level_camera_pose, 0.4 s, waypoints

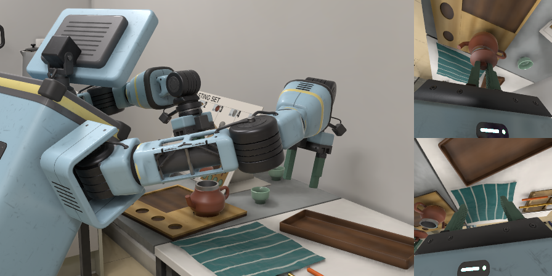R 223 430 1326, -19 97 -16, 61 -1 -79, 75. L -16 425 1476, 23 94 -24, 68 2 73, 14. Base. Camera 579, 0 24 97, 100 0 0
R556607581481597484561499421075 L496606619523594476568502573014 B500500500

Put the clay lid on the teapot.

L500608615522595476569502572000
